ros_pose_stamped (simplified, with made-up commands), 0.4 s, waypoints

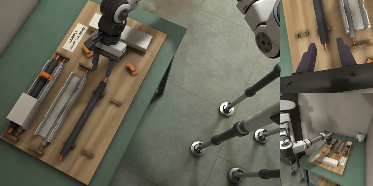R 625 347 109, -11 55 -83, 98 19 0, 40. Base. Camera 314 538 961, 18 -23 -96, -79 -62 0
pose: {position: {x: 0.6254, y: 0.3470, z: 0.1092}, orientation: {x: -0.606, y: -0.738, z: -0.189, w: 0.227}}
gripper: {position: 0.0403}
base: {forward: 0.0000, left: 0.0000, turn_left: 0.000}

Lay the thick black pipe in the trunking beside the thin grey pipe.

pose: {position: {x: 0.6175, y: 0.3439, z: 0.0875}, orientation: {x: -0.606, y: -0.738, z: -0.188, w: 0.228}}
base: {forward: -0.0001, left: 0.0000, turn_left: 0.000}
